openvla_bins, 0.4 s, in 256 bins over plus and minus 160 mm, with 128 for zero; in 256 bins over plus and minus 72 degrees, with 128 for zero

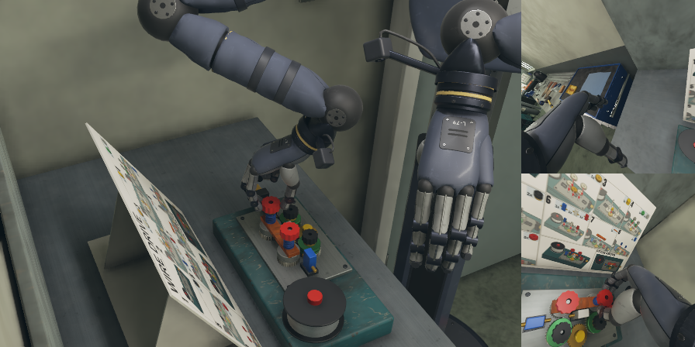R 19 50 1117, 0 78 62, -99 -8 10, 29, tips 15 24 125, 24 69 126, 7 69 126, -10 40 66, -21 39 60. L 192 58 734, 0 78 62, 26 -60 76, 96, tips 15 12 123, 21 -106 124, 4 -106 125, -13 -107 122, -28 -104 102. Camera 1739, 0 -78 -62

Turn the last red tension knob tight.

128 129 128 127 176 166 31 129 143 123 128 119 125 127 120 125 128 128 125 128 128 125 128 128 128 128 128 128 255 128 128 128 128 128 128 128 128 128 128 128 128 128 128 128
